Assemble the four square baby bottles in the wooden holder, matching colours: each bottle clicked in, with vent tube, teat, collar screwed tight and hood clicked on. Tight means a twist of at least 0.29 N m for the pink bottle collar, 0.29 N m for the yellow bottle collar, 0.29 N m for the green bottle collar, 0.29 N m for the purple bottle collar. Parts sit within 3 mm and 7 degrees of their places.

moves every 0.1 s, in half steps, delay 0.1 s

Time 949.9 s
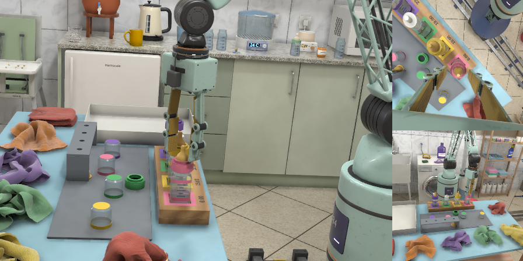C518 R501625591499600500570500429073e583457609

R438458560500516498500
R427486571500518500500
R422512576502520500500
R424524576502520500500
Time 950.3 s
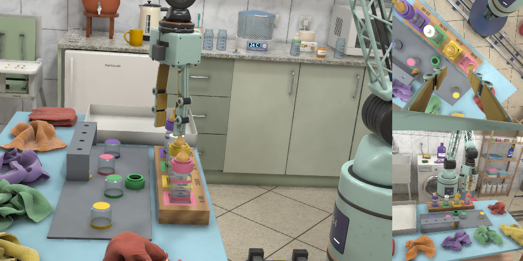C518 R489615602500600499561499421073e581457616

R426534576502520501500
R427542573503520503500
R429548571503520503500
R429552571505518503500
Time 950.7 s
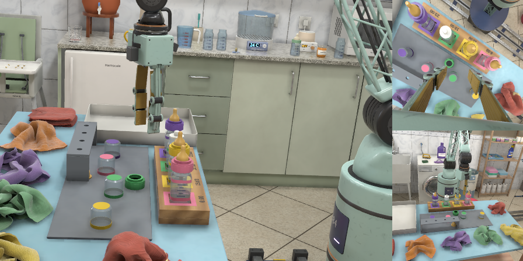C518 R473621618501600498549498413073e566464622

R430554570505518503500
R432558568503520503500
R435564565503520505500
R437566562503518505500
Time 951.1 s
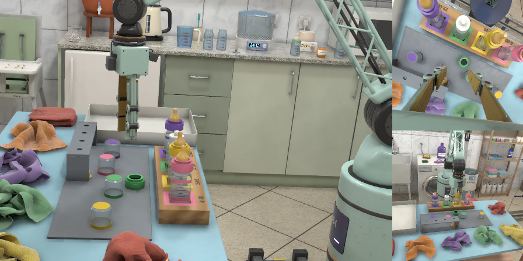C518 R458632633502600499536498407073e550475629

R444566557503518503500
R452566549503514503500
R469552532503508505500
R484536518
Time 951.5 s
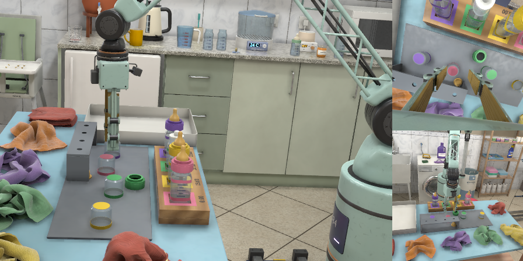C518 R446646645502600499524498403073e536487636

R493518506
hold
hold
hold
